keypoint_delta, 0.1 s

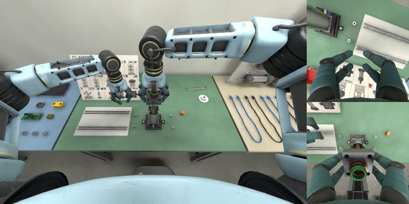R 1 358 286, 0 100 0, 100 0 1, 58, tips 19 -36 130, 19 38 131, -19 38 131, -19 -37 131. L -164 459 346, 2 100 -8, -96 0 -29, 23, tips 19 19 131, 19 -19 131, -19 -19 131, -19 19 131. Base. Head 0 54. Camera 620, 0 81 58, 100 0 0

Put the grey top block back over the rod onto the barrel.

R500513500516500500486500500t500531491i500453482m500453482r500546482 L500500500496500498504500501t500501500i500500500m500500500r500500500 B500500500
